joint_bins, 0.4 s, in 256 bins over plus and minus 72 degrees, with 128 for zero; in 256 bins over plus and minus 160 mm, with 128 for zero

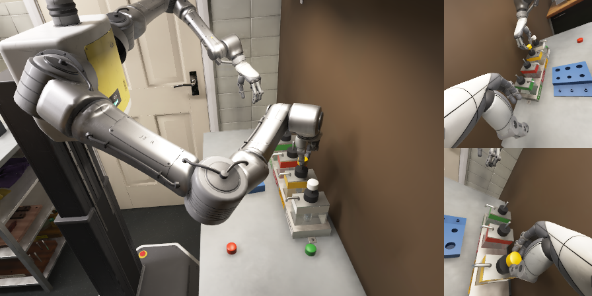R joints 55 36 -59 93 63 -55 1, 687 -41 1047, 0 0 -100, 50 87 0, 24, tips 15 28 134, 26 69 136, 7 69 135, -11 46 60. L joints 76 89 -105 124 70 -19 15, 551 345 1099, 0 0 -100, -70 71 0, 52, tips 13 -16 134, 25 -85 136, 7 -85 135, -11 -44 71. Torso joints 922. Base. Camera 431 -769 1615, -1 82 -57, 100 -3 -7

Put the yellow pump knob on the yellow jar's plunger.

128 128 128 128 128 128 128 68 128 120 128 129 132 129 128 133 129 128 128 128 128 128 128 128 128 128 128 128 128 128 128 128 128 128 128 128 128 128 128 128 128 128 128 128
